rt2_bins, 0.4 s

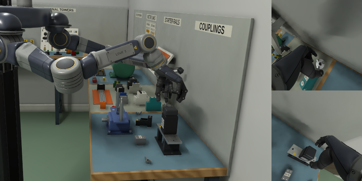R 667 -65 203, -1 0 -100, 94 34 -1, 65, tips 15 6 124, 24 86 125, 6 87 125, -10 41 67, -21 39 60. L 638 375 71, 10 -2 -100, -16 -99 0, 38, tips 14 -10 124, 15 -83 125, 6 -44 74, -10 -40 66, -22 -39 60. Base. Camera 730 -1155 529, -17 95 -27, 98 19 5

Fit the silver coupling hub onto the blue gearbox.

0 134 133 122 128 128 128 90 128 128 128 128 128 128 128 126 128 128 128 127 128 128 128 125 136 125 128 128 131 154 128 128 128 128 128 128 128 128 128 128 128 128 128 128 128 128 128 128
